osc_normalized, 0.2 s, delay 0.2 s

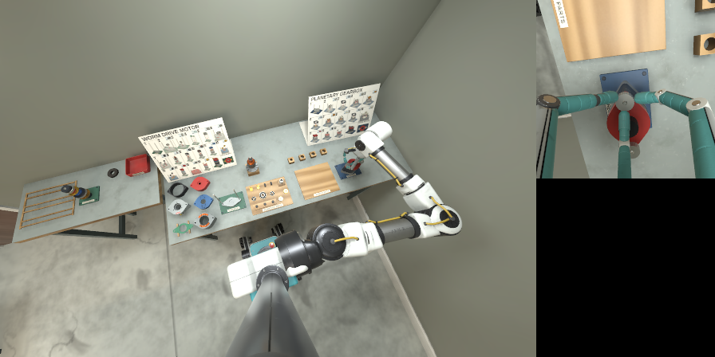R 347 -590 105, 0 0 -100, 76 -64 0, 23, tips 0 -18 198, 14 12 198, -16 7 199. Base. Camera 85 -30 1009, 34 -11 -93, -33 -94 -1

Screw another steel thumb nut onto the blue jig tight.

[0.004, -0.001, 0.000, 0.000, 0.000, 0.642, 0.79, 0.000, 0.000, 0.000, 0.000, 0.000, 0.000, 0.000, 0.000, 0.000, 0.000, 0.000, 0.000]
